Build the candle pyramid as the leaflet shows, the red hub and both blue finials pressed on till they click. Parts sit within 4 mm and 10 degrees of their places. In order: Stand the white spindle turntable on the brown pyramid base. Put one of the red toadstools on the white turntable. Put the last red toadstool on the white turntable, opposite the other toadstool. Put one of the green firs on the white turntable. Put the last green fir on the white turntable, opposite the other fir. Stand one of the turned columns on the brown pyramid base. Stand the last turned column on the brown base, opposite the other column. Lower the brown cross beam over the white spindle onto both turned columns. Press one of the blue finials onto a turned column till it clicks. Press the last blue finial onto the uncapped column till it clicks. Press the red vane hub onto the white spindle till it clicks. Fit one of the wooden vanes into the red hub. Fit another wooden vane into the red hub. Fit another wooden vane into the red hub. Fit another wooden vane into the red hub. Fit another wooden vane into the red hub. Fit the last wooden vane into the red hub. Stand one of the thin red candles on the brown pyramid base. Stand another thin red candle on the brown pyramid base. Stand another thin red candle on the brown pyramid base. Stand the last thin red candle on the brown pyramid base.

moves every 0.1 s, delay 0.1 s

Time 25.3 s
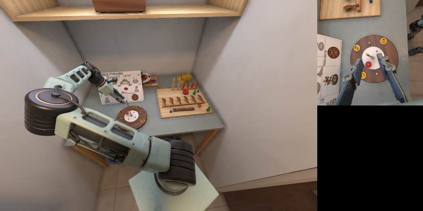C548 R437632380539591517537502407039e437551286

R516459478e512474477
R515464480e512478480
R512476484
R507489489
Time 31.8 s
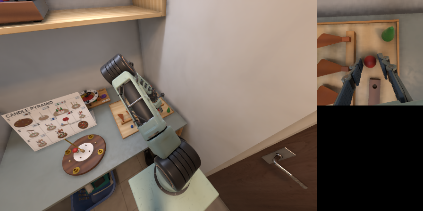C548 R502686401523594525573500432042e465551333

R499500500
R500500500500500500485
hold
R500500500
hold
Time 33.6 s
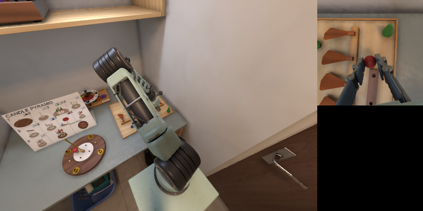C548 R495677395521594528579501439030e464540322

R458495467500483500500
R456497466499483500500
R457499466499483500500
R457500465499482500500
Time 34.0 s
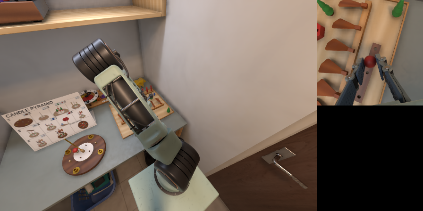C548 R476675380513594532592500461030e461533311

R458500466500483500500
R457500466500483500500
R456500466500483500500
R457500466499483500500
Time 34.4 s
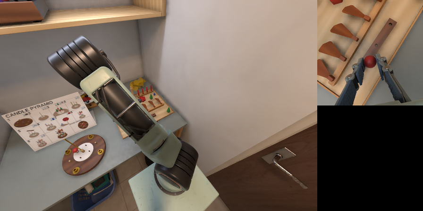C548 R460674367506594534599500483030e458531303

R457499467499483500500
R458500466500483500500
R458500466500483501500
R458500466500483501500
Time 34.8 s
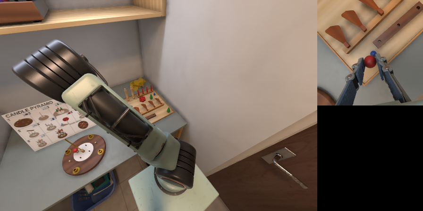C548 R442674352497594534600500509030e454529291

R457500466499483500500
R458500466499483500500
R458499466500483500500
R457499466500482501500
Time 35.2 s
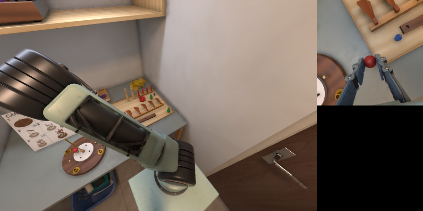C548 R424674338489594532594500533030e451529281

R457500466500483501500
R456500466499483501500
R456500465500482500500
R457500466500483500500
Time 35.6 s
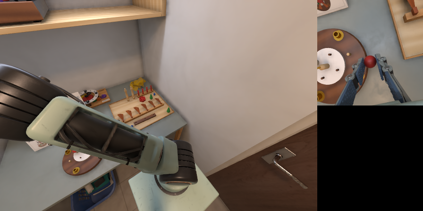C548 R402674321480594527580500559030e447532270

R461500470500486501500
R465501476499490501500
R475502487499495500500
R484503495
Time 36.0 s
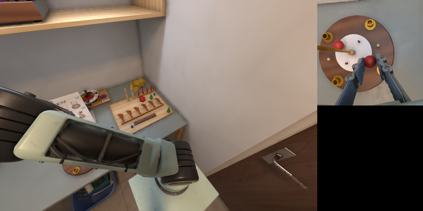C548 R388674310475594524569500572030e445535266

R492501499
hold
hold
hold
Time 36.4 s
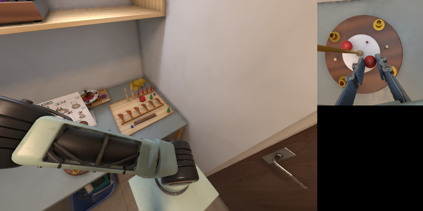C548 R384675308475594523568500573030e443537265

R500501501
R500503501
R500505501501500500500
R500505500
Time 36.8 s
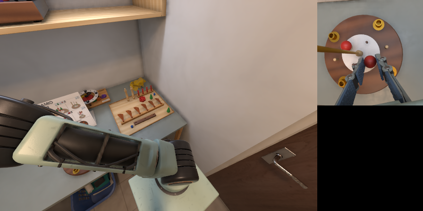C548 R384676308475594523568500573030e443538265

R500505500
R500506500500501500500
R500506500
R500506500
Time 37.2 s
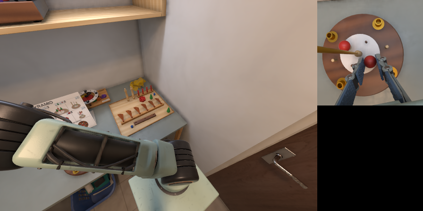C548 R383678308475594524569500573030e442539265

R500505500
R500504500
hold
R500500500
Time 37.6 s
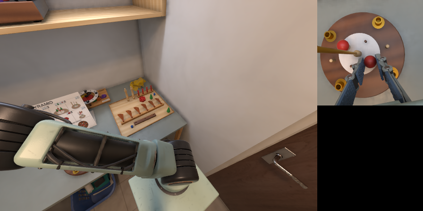C548 R383680309475594524569500573030e441540265

hold
R500500500500500500510
R500500500500500500509
hold
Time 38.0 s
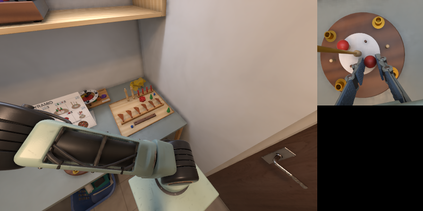C548 R383680309475594524569500573033e441540265

hold
hold
R500493500
R500485501
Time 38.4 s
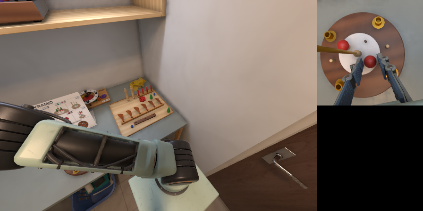C548 R384680308475594524569500573039e441540265

R505481507
R512481516
R521486528
R528491538
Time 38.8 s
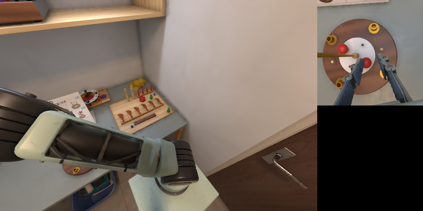C548 R388672315475594524569500573039e446533270

R532496543
R532498544
R532499543
R532498543
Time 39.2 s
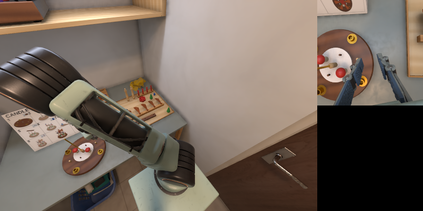C548 R400670332475594524569500573039e452529284

R533498545
R533498545
R532499543
R532499543
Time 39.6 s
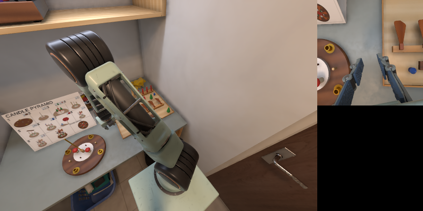C548 R416670353475594523569500573039e465527307

R532498544
R532498545
R532498544500499500500
R532499543
